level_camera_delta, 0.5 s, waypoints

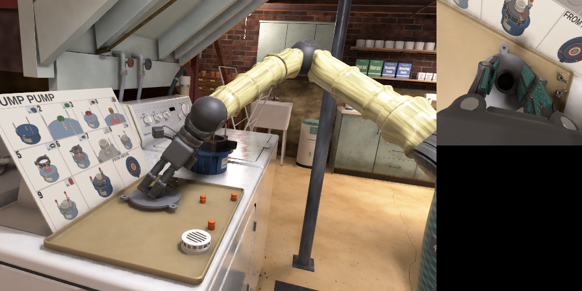R -146 293 723, -57 82 3, 6 0 100, 46. Camera 342, 2 24 97, 100 -7 0

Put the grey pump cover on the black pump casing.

R501475500500500500491
